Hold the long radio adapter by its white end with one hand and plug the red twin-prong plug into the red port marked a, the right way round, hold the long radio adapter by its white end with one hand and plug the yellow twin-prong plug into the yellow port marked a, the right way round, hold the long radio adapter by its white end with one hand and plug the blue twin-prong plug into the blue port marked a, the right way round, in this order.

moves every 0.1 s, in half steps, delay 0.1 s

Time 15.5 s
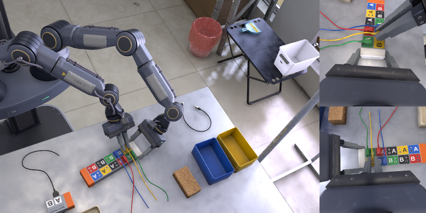C555 R512791397534582454419500441009e421713440 L520805400441568457441500580070e506731477

R471474461 L498500500
R457486444 L498498500
R449492433
R449498433
R454500438
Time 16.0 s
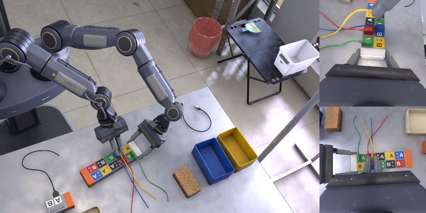C555 R504788385534582454419500441009e415706433 L520805400441568457441500580070e506731478

R466510456
R475520470
R489524488
R495524495
R496514501
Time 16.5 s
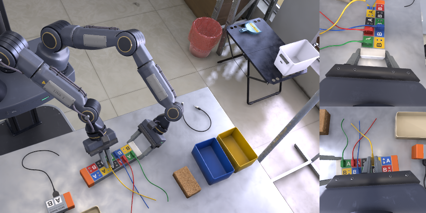C555 R498793376534582454419500441009e414706430 L520805400441568457441500581070e506731478

hold
hold
hold
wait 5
R498502500
R498506500500502500500
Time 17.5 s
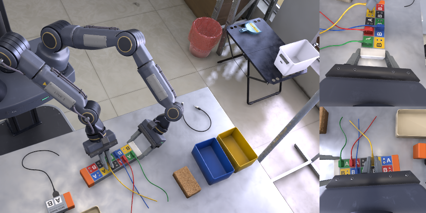C555 R498794377534582454419500441009e415706430 L521805400441568457441500581070e506731478

R498510498
R498510500
R498510498
R498514502
R498518502
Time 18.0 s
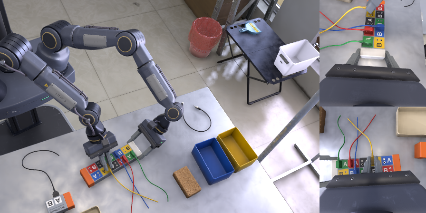C555 R498796376533582453419500442009e416708430 L521805400441568457441500581070e507731478

R498524500
R498528500
R498534500
R498530500
hold
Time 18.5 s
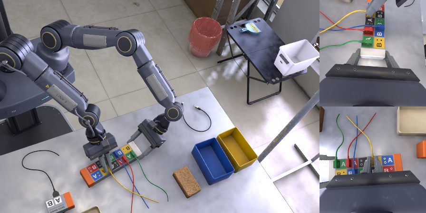C555 R498799376534581452419500442009e417709431 L521805401441568457441500580070e507731477

R498516502
R498510502
R498502502
R498498502
R498496502
hold
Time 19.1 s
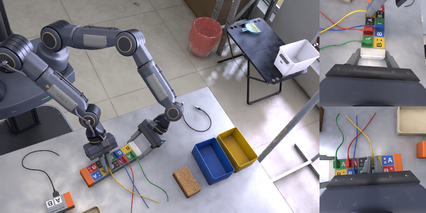C555 R498799376533582453419500442009e417709430 L521805401441568457441500580070e506731478

hold
R498496502500500500510 L496498501500500500515
R498496502500500500507
hold
hold
hold
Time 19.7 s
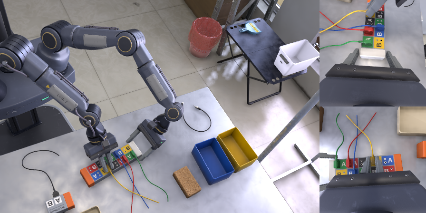C555 R498798376533582453419500441016e417709430 L520805401441568457441499581085e506731478

hold
R496492499 L498490500
R496482501 L501476504
R497468505500500500507 L503456505
R501456512 L504438509
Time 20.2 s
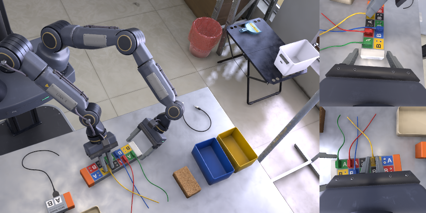C555 R498795377533582453419499442016e415707430 L521801401441568457441499580085e506728479

R510460529 L485440515
R521478551 L450460523
R525494562 L424480528
R522500555 L424492526
R516500539 L439498521
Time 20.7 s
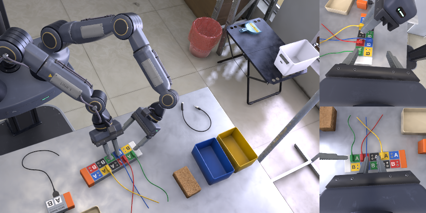C555 R503790388533582453419499442023e416707437 L509792407441568457441500580085e501715487

R510500527 L460500513
R503500514 L479498506
hold
L496498501
hold
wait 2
